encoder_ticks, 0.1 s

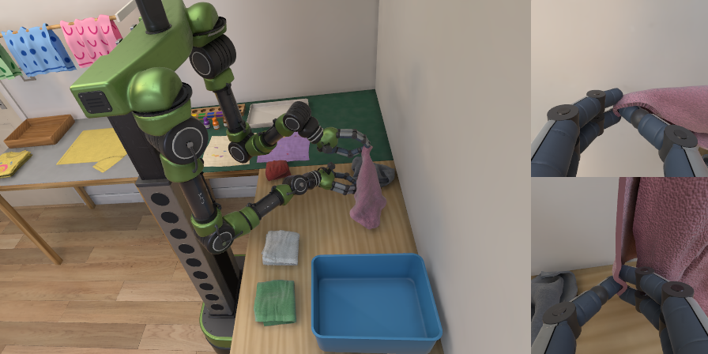R joints -45 -7 96 -34 -15 137, 535 66 115, 95 -9 -31, -9 -100 0, 0, tips 0 -7 147, 12 7 148, -12 5 147. L joints -30 0 134 -8 -92 24, 556 23 334, 98 -14 -16, -18 -15 -97, 0, tips 0 7 146, 12 -5 148, -12 -5 147. Torso joints 662. Base. Camera 446 -897 1062, -18 73 -66, 98 9 -17
1536,1967,3141,1656,1876,3609,0,0,-7,147,12,7,148,-12,5,147,1705,2047,3570,1955,996,2319,0,0,7,146,12,-5,148,-12,-5,147,662,0,0,2048

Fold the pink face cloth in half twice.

1534,1950,3159,1683,1869,3564,0,0,13,136,12,-9,140,-12,-9,140,1712,2040,3577,1953,999,2289,0,0,-11,136,12,10,141,-12,9,141,662,0,0,2048
